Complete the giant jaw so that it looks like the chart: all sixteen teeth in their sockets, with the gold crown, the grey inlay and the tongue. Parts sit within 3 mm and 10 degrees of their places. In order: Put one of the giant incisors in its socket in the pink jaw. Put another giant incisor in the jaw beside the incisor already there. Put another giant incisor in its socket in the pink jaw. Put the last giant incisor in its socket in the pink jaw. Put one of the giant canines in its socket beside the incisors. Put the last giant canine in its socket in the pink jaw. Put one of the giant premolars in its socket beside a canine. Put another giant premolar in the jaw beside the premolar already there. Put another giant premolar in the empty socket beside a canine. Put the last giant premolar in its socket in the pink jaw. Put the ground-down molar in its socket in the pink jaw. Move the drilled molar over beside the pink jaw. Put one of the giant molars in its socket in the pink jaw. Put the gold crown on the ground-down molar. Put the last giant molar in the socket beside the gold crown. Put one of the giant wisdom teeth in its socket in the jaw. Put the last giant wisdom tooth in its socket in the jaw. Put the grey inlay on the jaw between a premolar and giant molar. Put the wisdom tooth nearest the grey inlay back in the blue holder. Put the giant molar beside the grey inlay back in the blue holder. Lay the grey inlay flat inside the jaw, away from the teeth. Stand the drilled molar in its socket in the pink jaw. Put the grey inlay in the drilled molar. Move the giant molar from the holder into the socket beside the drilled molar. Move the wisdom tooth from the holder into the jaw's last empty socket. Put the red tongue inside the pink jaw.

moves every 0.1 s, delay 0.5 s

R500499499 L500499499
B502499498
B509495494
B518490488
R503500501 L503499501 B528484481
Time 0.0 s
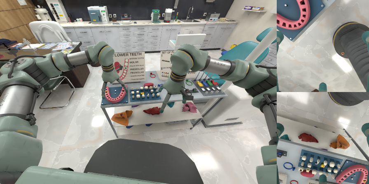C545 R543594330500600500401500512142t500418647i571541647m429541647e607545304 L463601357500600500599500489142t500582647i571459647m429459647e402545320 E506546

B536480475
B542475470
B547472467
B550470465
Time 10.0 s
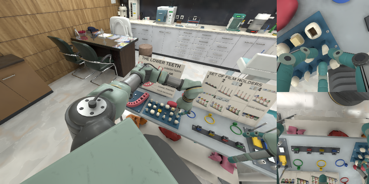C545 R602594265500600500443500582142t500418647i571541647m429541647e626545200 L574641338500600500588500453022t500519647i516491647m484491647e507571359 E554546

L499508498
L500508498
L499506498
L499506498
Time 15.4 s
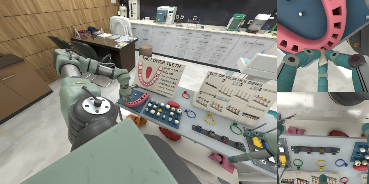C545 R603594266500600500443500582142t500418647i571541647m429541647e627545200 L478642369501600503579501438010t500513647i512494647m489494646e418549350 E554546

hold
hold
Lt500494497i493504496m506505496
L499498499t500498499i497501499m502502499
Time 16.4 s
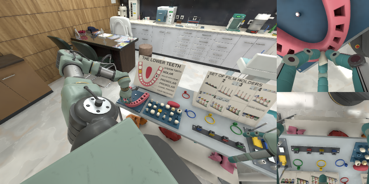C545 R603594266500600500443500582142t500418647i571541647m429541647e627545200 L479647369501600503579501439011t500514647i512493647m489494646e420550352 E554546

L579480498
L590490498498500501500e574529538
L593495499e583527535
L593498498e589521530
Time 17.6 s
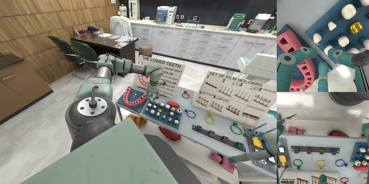C545 R603594265500600500443500582142t500418647i571541647m429541647e626545200 L531635369500600500579500438022t500519647i517491647m483491646e458561366 E554546

hold
hold
hold
hold
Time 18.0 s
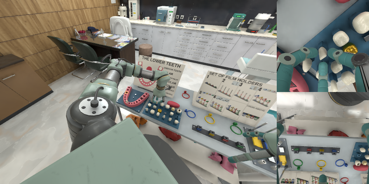C545 R602594265500600500443500582142t500418647i571541647m429541647e626545200 L540647368499600500579500438022t500519647i517491647m483491646e471568367 E554546

hold
Lt500494500i495503500m504502500
hold
Lt500494500i495503500m504502500
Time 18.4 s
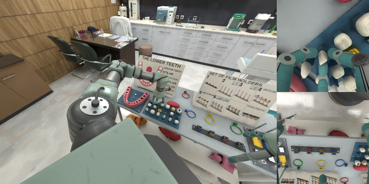C545 R603594266500600500443500582142t500418647i571541647m429541647e626545200 L540649368500600500579500438022t500519647i517491647m483491646e472570366 E554546

Lt500494500i494503500m505502500
Lt500499499i499500499m505502500
Lt500497498i495503497m504502498
Lt500493496i490506494m508505495
Lt500491496i488506494m509506494
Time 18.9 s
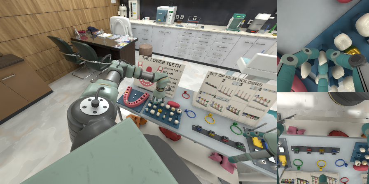C545 R603594265500600500443500582142t500418647i571541647m429541647e626545200 L540649368500600500579500438014t500514647i513493647m486492647e472570366 E554546

L500490499
L500473498
L491457498500499500500
L474447497500497500500i490506494m510505494
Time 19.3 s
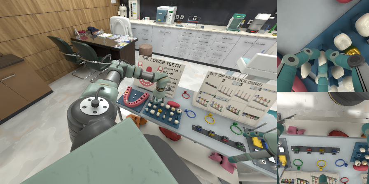C545 R603594266500600500443500582142t500418647i571541647m429541647e626545200 L540649368500600500579500438012t500513647i513493647m488493647e472570366 E554546

L453453497500495500500
L433468496500493500500
L421484496499492500500t500492496i489506494m511506494
L414494495499492500500t500491495i487507493m512507493
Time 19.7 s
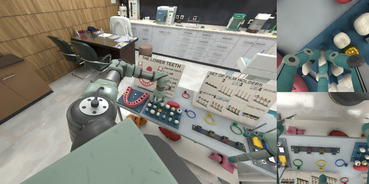C545 R602594265500600500443500582142t500418647i571541647m429541647e626545200 L540645368500600500579500438010t500512646i511493647m488493647e472569366 E554546

L414498495499492500500t500492496i488506494m510506494
L416499495500492501500t500493497i490505495m509506495
L423502495500493501500
L432508495500494501500
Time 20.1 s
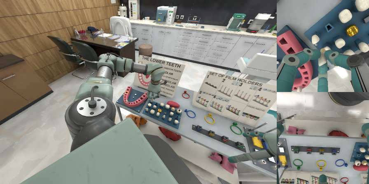C545 R602594265500600500443500582142t500418647i571541647m429541647e626545200 L526632368500600501582500442010t500512646i512494647m488493646e459561367 E554546

L447515496500495501500
L465521497
L481520498500498500500
hold
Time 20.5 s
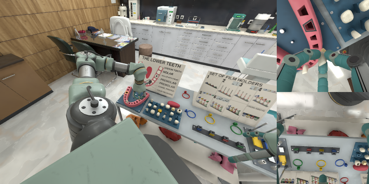C545 R603594266500600500443500582142t500418647i571541647m429541647e627545200 L500632367501600500586499450010t500512646i511494647m488493646e435555360 E554546

hold
hold
L499499498
hold
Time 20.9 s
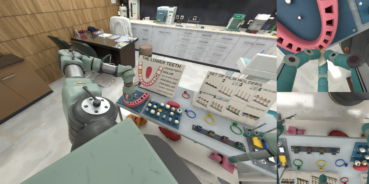C545 R603594266500600500443500582142t500418647i571541647m429541647e627545200 L485637367500600500589500454010t500512647i511494647m488493646e422550353 E554546

hold
L500501499503499502500
L501503499506499503500
L502506498506499503500
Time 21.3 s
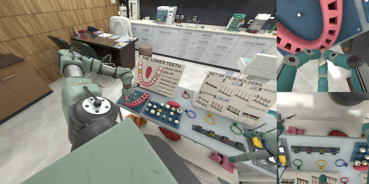C545 R603594266500600500443500582142t500418647i571541647m429541647e627545200 L483639366500600500589500455010t500512647i511494647m488493646e421550352 E554546

L502509498
L501512498
L500514499
L499512499
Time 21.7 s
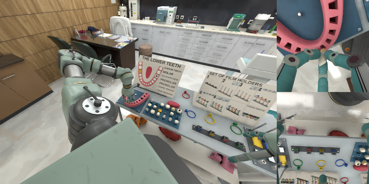C545 R603594266500600500443500582142t500418647i571541647m429541647e627545200 L483640367499600501589501455010t500512647i511494647m488493646e421550352 E554546

L499509499
hold
hold
hold
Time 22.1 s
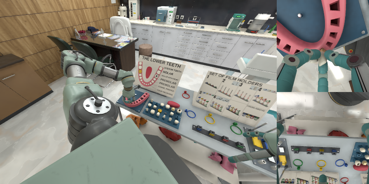C545 R603594266500600500443500582142t500418647i571541647m429541647e627545200 L483643366497600505590505456010t500512647i511494647m488493646e423551353 E554546

Lt500495497i492504496m507504496
Lt500498499i497501499m503501499
L500497498t500501500i501500500m499500500
L500494498t500502500i502499500m498499500
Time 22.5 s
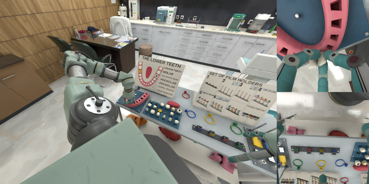C545 R603594266500600500443500582142t500418647i571541647m429541647e627545200 L483646367497600505590505456010t500512647i511494647m488493646e424552354 E554546

L503480497500497500500t500503500i503498500m497498500
L508467495500492500500t500504500i503498500m496498500
L521462490500480499500t500505500i504497500m496498500
L535468485500467498500t500504500i503498500m498499500
L546479480499456497500
L552489478499451497500
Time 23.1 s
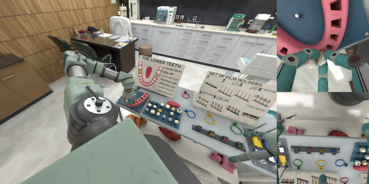C545 R603594266500600500443500582142t500418647i571541647m429541647e627545200 L483646366497600505590505456013t500514647i513493647m486493647e424552354 E554546

L553495477499449497500e546518522
L553499477499448497500e550517521
L552503477498449497500e550519518
L548510478498452498500e549522515
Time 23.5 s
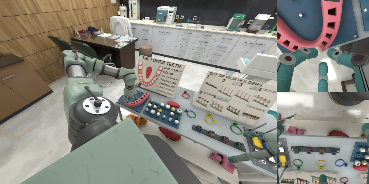C545 R603594266500600500443500582142t500418647i571541647m429541647e627545200 L488636364497600505595504471022t500519647i517490647m483491646e425552355 E554546

L538523482498462499500
L526534487499473499500
L514538493
L506535496
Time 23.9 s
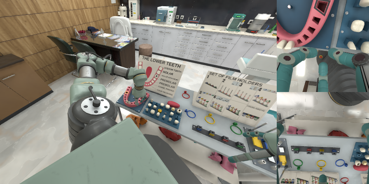C545 R603594266500600500443500582142t500418647i571541647m429541647e626545200 L504634358498600502597501523024t500519647i517490647m483491646e437557361 E554546

L501524498
hold
hold
hold
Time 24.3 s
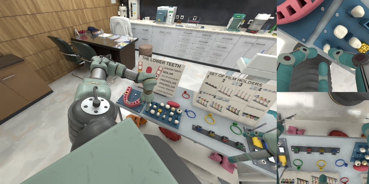C545 R603594266500600500443500582142t500418647i571541647m429541647e626545200 L517640352499600500578501563024t500520647i517490647m483491646e450564365 E554546

hold
Lt500495500i496503500m503501500
Li495503500m504502500
Lt500495500i495503500m504502500
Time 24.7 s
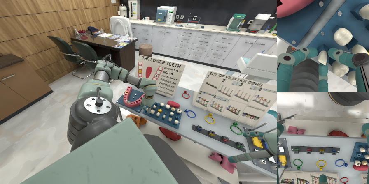C545 R603594266500600500443500582142t500418647i571541647m429541647e626545200 L519649351500600500574500567024t500520647i517490647m483491646e453569364 E554546

Lt500495500i494503499m504502500
Lt500495500i494503499m504502500
Lt500498499i497502498m502501499
Lt500494496i492505495m507504495
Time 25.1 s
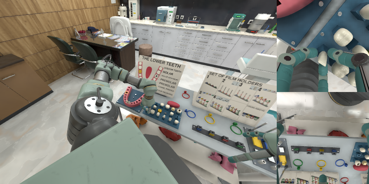C545 R603594266500600500443500582142t500418647i571541647m429541647e626545200 L519650352500600500574500567020t500517647i516491647m484491646e453569364 E554546

Lt500490494i487507492m512507492
L500496498t500489494i486508492m514508492
L500482498m513507493
L498465499
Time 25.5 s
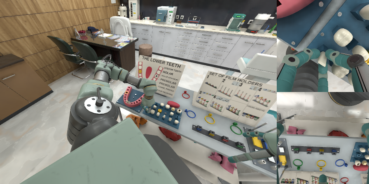C545 R603594266500600500443500582142t500418647i571541647m429541647e626545200 L519649352500600500574500567013t500513648i512493648m486492647e453569364 E554546

L489450504500504500500
L476444510500508500500
L458455518500515500500
L444471525500520500500
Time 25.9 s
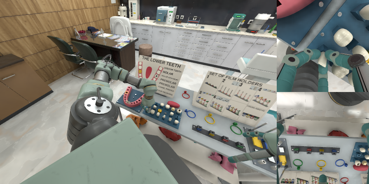C545 R603594266500600500443500582142t500418647i571541647m429541647e626545200 L519649352500600500574500567011t500513646i512494646m487493646e453569364 E554546

L434487529500524500500
L431495532500525500500
L431499532500525501500
L434501530500525501500
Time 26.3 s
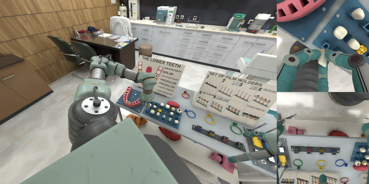C545 R603594266500600500443500582142t500418647i571541647m429541647e626545200 L515636354500600500577500564011t500513646i511494646m487493646e448563364 E554546

L442508526500522501500
L453515521501518500500
L468522513501512500500
L482525507
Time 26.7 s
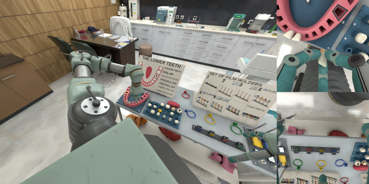C545 R603594266500600500443500582142t500418647i571541647m429541647e627545200 L496631363501600500590500543011t500513646i511494646m487493646e430554358 E554546

L492519502
hold
hold
hold
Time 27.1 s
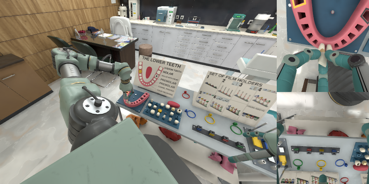C545 R603594266500600500443500582142t500418647i571541647m429541647e627545200 L479634371500600500598500521011t500513646i511494646m487493646e418547350 E554546

hold
L500500499499502498500
L500502500499503496500
L500506500
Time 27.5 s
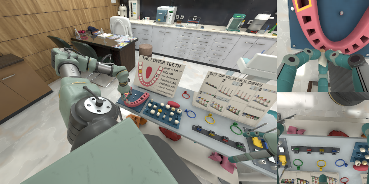C545 R603594266500600500443500582142t500418647i571541647m429541647e627545200 L475640373500600500598500518011t500513646i511494646m487493646e418547349 E554546

L500509500
L500512499
L500513499500500499500
L500512498
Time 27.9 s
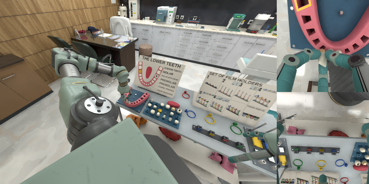C545 R603594266500600500443500582142t500418647i571541647m429541647e627545200 L476640373501600500599500517011t500513646i511494646m487493646e418547350 E554546

L500509498
hold
hold
hold
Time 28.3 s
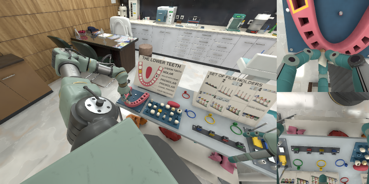C545 R603594266500600500443500582142t500418647i571541647m429541647e627545200 L476643373503600499599497515011t500513646i511494646m487493646e418547350 E554546

L499499499
Li486506492
hold
Lt500492496i490505494m510505495
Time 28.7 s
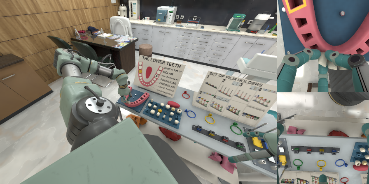C545 R603594266500600500443500582142t500418647i571541647m429541647e627545200 L476647373504600499599496515011t500513646i511494646m487493646e419548351 E554546

L500498499t500497499i497502499m504502499
L500497499t500501500i501500500m499500500
L500496499t500502500i502499500m498499500
L500493499t500503500i503499500m497498500
L500477498t500503500i503499500
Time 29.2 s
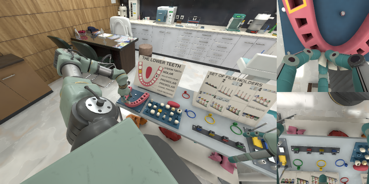C545 R603594266500600500443500582142t500418647i571541647m429541647e627545200 L476647373504600499599496515011t500513646i511494646m487493646e419549351 E554546

L504460496500499500500t500503500i503498500m498499500
L522453487500493500500m500499500
L543457476499487501500t500502500
L563471467499482501500
L574484462499479502500
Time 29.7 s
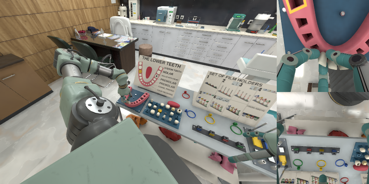C545 R603594266500600500443500582142t500418647i571541647m429541647e627545200 L476646373504600499599496515016t500515646i514493647m485492646e419548351 E554546

L579494460500477502500e563531537
L580497459500476502500
L580498459500476501500
L579497458500476501500
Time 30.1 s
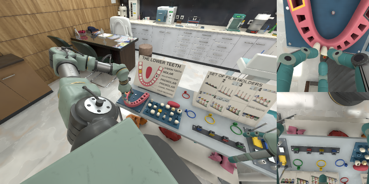C545 R603594266500600500443500582142t500418647i571541647m429541647e627545200 L481635370504600499598496520021t500518646i516491647m484491646e418546349 E554546

L580498458500476501500m499500500
L580499458501476501500
L578504459501477501500
L572512461501478501500
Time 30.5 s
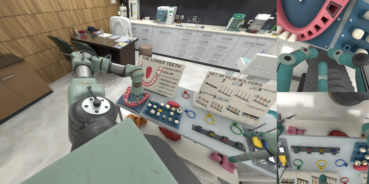C545 R603594266500600500443500582142t500418647i571541647m429541647e627545200 L504631359502600499591499542022t500519646i516491647m484491646e434555359 E554546

L555527470500483500500
L534541480500489500500
L515546490
L504541496
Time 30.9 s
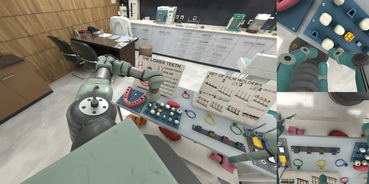C545 R603594266500600500443500582142t500418647i571541647m429541647e627545200 L528631347501600499577500564022t500519646i516491647m483491646e460564367 E554546

L500527499
hold
hold
hold
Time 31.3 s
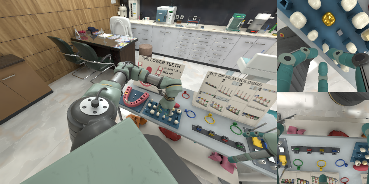C545 R602594266500600500443500582142t500418647i571541647m429541647e626545200 L547638337500600500563500578022t500519646i516491647m483491646e482573365 E554546

hold
hold
Lt500496500i496502500m503501500
Lt500495500m504502500
